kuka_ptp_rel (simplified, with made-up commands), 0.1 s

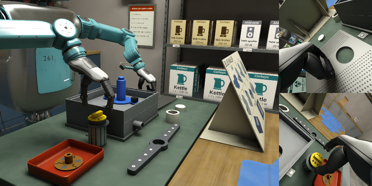R joints 92 53 -86 121 -129 77 -109, 515 -200 131, 0 0 -100, 100 1 0, 68, tips 15 5 124, 23 88 126, 6 88 125. L joints 69 74 -85 129 33 -60 69, 445 290 27, 0 0 -100, -100 3 0, 29, tips 16 -14 124, 16 -74 125, 6 -43 72. Torso joints 270. Base. Camera 932 -725 348, -45 85 -26, 88 47 3

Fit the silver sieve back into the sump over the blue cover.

L: PTP_REL {A1 1.57, A2 0.65, A3 1.33, A4 1.23, A5 2.82, A6 -1.60, A7 -1.21}
L: GRIP(14.5)
L: SET_thumb({thumb_x 0.1, thumb_y -1.1, thumb_z -0.6})
L: SET_middle({middle_x 0.0, middle_y 0.0, middle_z -0.9})
